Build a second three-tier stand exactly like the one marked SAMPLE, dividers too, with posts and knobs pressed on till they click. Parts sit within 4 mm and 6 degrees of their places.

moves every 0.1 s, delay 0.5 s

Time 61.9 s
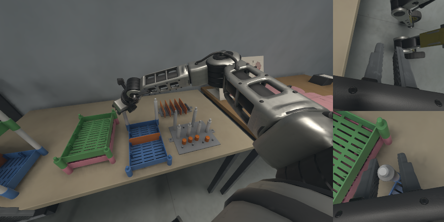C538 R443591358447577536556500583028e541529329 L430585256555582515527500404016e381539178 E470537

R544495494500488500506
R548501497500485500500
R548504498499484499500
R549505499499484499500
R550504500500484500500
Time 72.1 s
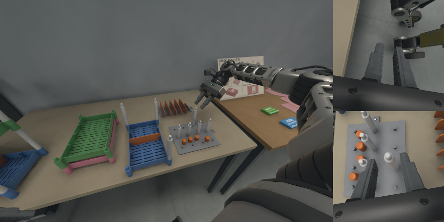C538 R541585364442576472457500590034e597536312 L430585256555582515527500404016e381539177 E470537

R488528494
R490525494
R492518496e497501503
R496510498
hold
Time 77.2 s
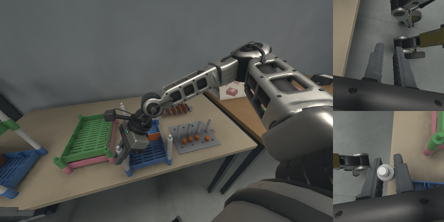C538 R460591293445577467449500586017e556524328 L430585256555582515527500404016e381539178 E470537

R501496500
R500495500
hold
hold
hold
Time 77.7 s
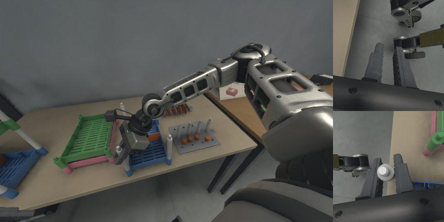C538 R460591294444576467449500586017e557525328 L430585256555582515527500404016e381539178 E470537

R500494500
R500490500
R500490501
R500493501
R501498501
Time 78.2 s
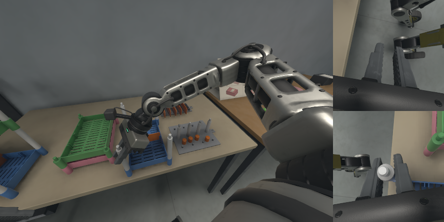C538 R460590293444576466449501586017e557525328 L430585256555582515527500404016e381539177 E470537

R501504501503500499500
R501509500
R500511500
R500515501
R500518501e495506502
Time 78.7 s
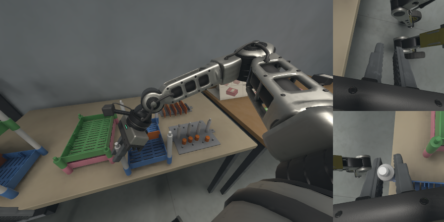C538 R460586293444576466449501586017e558523328 L430585256555582515527500404016e381539177 E470537

R502515500e495503501
Re497502501
R502509500
R502502500
R502498500
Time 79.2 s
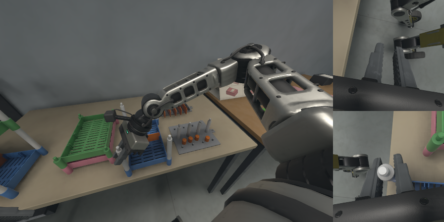C538 R460591294444576468449499586017e556525328 L429585256555582516527500404016e381539178 E470537

R501495500
R500494500
hold
hold
hold
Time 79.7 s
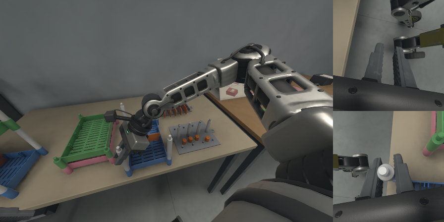C538 R460591293444576468449499586017e557525328 L430585256555582515527500404016e381539177 E470537

hold
R501502501e500499500
R500506501500500500511e498499500
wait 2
R501501500
R501499500
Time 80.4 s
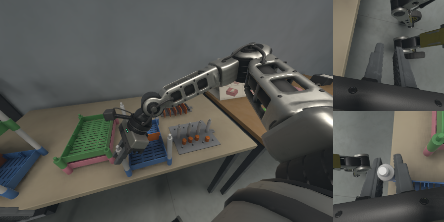C538 R460590293445576467449500586017e557524328 L430585256555582515527500404016e381539177 E470537

R500488500
R500476500
R500468500
R498467500501500499500
R484480504502503496500
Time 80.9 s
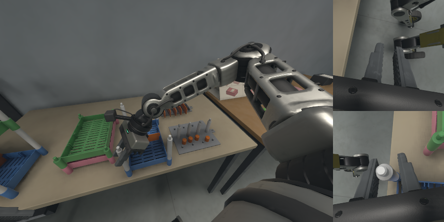C538 R460591293445576467449500586028e557524328 L430585256555582515527500404016e381539178 E470537

R469497509503506493500
R459512512504507491500
R455520513505508490496e438489493
R453520513505509489500
R452517514505510489500
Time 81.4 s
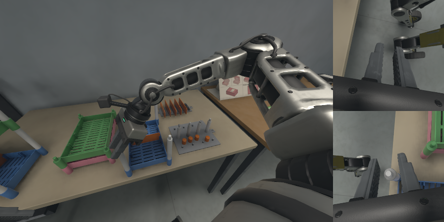C538 R460578294445577468449500586028e559519327 L429585256555582515527500404016e381539177 E470537

R456515513505509490500
R463513511504507491500
R475512508502505494500
R486512505501503497500
R495508503501502499500
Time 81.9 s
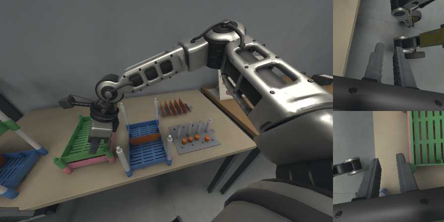C538 R438583299456588481461501592024e530513324 L430585256555582515527500404016e381539178 E470537

hold
R500500500
hold
R500501500
R500508500
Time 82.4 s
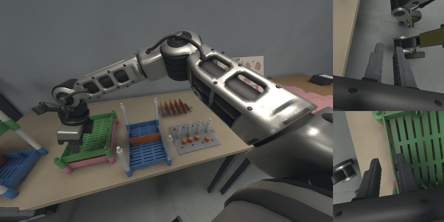C538 R421590304467594490472501596024e509518315 L430585256555582515527500404016e381539178 E470537

R500517500
R500523500
R500524500
R500520500
R500515500
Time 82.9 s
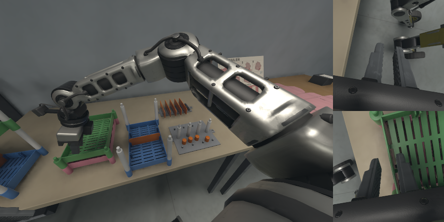C538 R421592304467594491473500596024e508519315 L430585256555582515527500404016e381539178 E470537

R500508500
hold
hold
R500500500500500500476
hold
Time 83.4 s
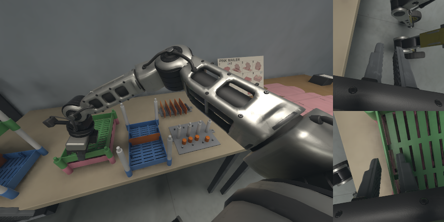C538 R421603304467594490473500596024e506524316 L430585256555582515527500404016e381539177 E470537

hold
hold
R500499500
R500492500
R500484500
R500479501
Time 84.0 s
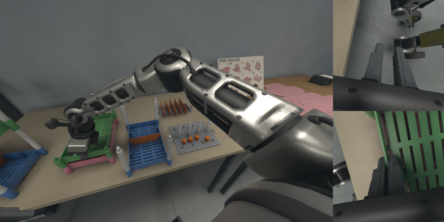C538 R421604304467594490473500596003e506526316 L430585256555582515527500404016e381539177 E470537

R501475500
R502465500
R505456501502499500500
R511451500e516470499
R519452499e523469500
R530458499e532472504
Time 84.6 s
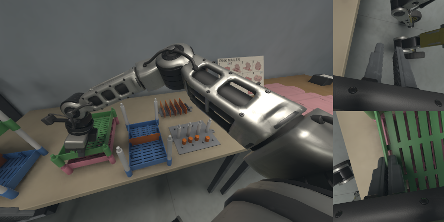C538 R421599304467594490473501596003e507523316 L430585256555582515527500404016e381539177 E470537

R539467499e540476506
R546478499e546481507
R551488499e549488507
R553498500e551493506
R553504500e551497504
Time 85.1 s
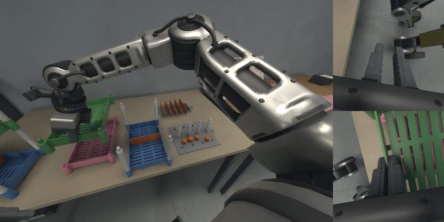C538 R426576304467594491472500596003e515510316 L430585256555582515527500404016e381539178 E470537

R553503498e551500501
R553499498e552502497
R548498498e549505495
R540499498e541507494
R528503499e529507496
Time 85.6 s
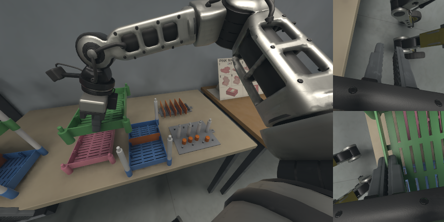C538 R451566304467594491472500596003e540501320 L430585256555582515527500404016e381539177 E470537

R517505500e517505497
R508504500e508503499
Re502501500
hold
hold
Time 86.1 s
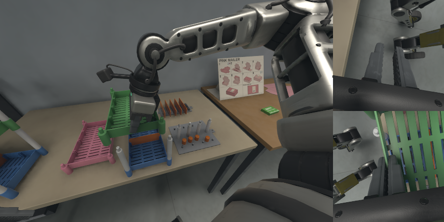C538 R478565303467594490472500596003e566503319 L429585256555582516527500404016e381539177 E470537

R499501501501500501500
R499503501502499501500
R500505500
R500506500501500501500
R500507500
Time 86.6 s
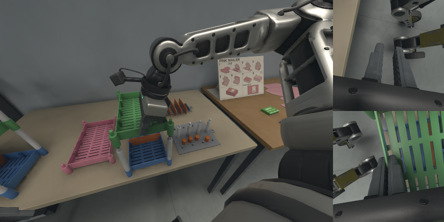C538 R482567303468594490472500596003e571505318 L430585256555582515527500404016e381539177 E470537

R500507500
R500504500
hold
hold
R500504500
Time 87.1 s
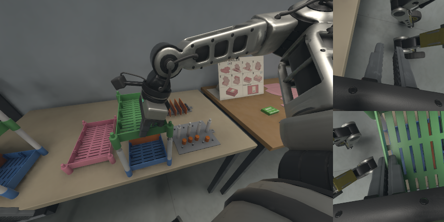C538 R482570303467594491471499596003e571506319 L430585256555582515527500404016e381539177 E470537

R500509500500500500513
R500507500
hold
hold
R500498500
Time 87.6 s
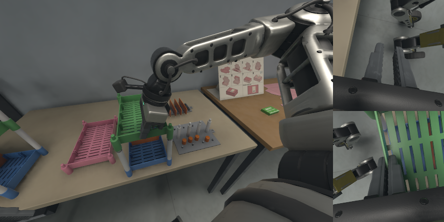C538 R482572303466594491472499596003e570506319 L430585256555582515527500404016e381539177 E470537

R500489500e502493496
R501477501
R503470503500502500500
R507469508500504500500
R515477519500509500500
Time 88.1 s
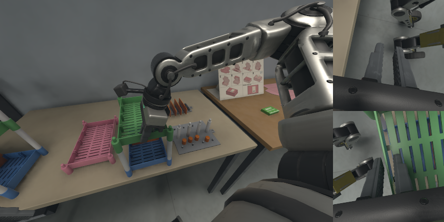C538 R482574303466594491472499596016e570507320 L430585256555582515527500404016e381539178 E470537

R523487529500515501500
R525497536499518502500
R522502538500518502504e523513492
R518506540500518501500e516509494
R514508542500518501500
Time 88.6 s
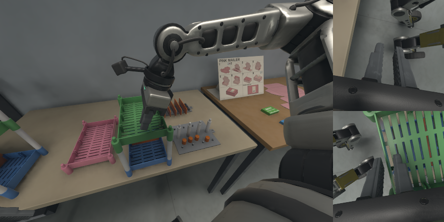C538 R484561306466594493476499597016e574504317 L430585256555582515527500404016e381539178 E470537

R512511543500518501500
R511512543501518501500
R510513543501518501500
R509513544501518501500
R507514544501518501500e496508506
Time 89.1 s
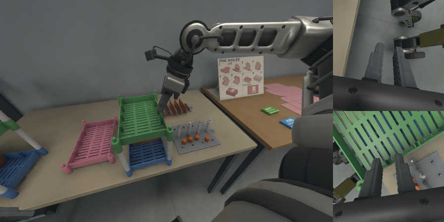C538 R496561326462593504509500600020e587511313 L430585256555582516527500404016e381539178 E470537

R506513543501518501500
R505512543502518502500
R504511542502518501500
R502511540501518501500
R500510540501518501500
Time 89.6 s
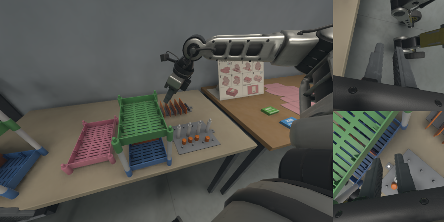C538 R501567350464592517542500591020e588515314 L430585256555582516527500404016e381539177 E470537

R499510539502518501500e480504511
R498509538502518501500e479506511
R497510537502518501500e475504511
R496513536502518501500e471503511
R496521535502518501500
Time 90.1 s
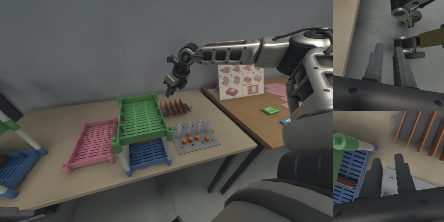C538 R503574373470591530570500571020e582517318 L430585256555582516527500404016e381539177 E470537

R496530533502517501500
R497538524502513500500
R498540515501508500500
R499533507501504500500
R499524502
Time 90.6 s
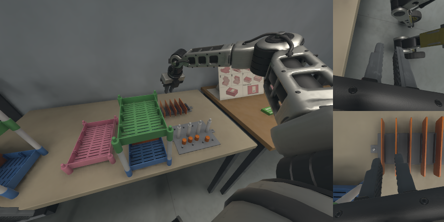C538 R502581394480589541590500543020e568519325 L430585256555582516527500404016e381539178 E470537

R499513500
hold
hold
hold
R501508499
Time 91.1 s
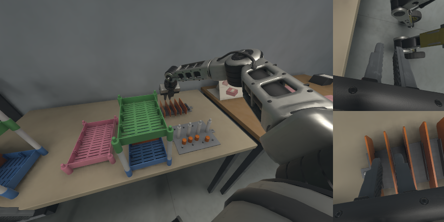C538 R501599403488588545596500526020e555528329 L430585256555582515527500404016e381539177 E470537

R501517499
R501523499
R500524499
R500521498
R500515499e500512501
R500508500
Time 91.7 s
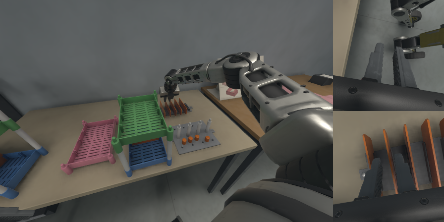C538 R501603403488588545596500527020e555530329 L430585256555582516527500404016e381539178 E470537

hold
hold
R499499499500500500480
hold
R500500500
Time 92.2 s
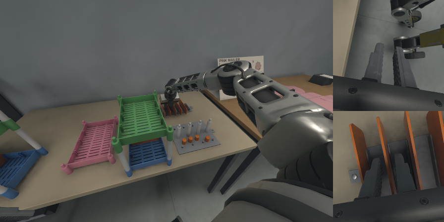C538 R501614402488588545596500527020e553537330 L430585256555582516527500404016e381539177 E470537

hold
R500499500
R500490500
R500478500
R499464499500497501500
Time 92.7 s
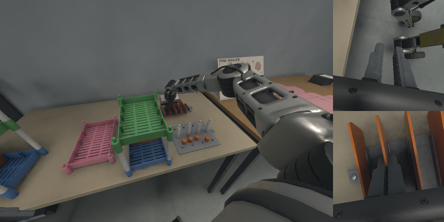C538 R501614402488588545596500527002e553537330 L430585256555582515527500404016e381539178 E470537

R497454497500494500500
R494452494499490500500
R492455492499485500500
R491465491500482500500
R490473491500482500500
